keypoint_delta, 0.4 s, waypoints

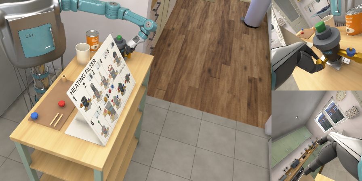R -670 600 938, 99 6 -11, -10 -14 -98, 96, tips 15 -12 123, 21 106 124, 4 106 125. L 42 1047 1404, -16 97 16, 72 0 70, 10, tips 15 -28 125, 15 -62 125, 7 -44 67. Base. Camera 1126, 6 70 71, 100 -8 0

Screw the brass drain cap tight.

R499500500 L502499502495500501496500488t500501500i500498500m500500500 B500500500
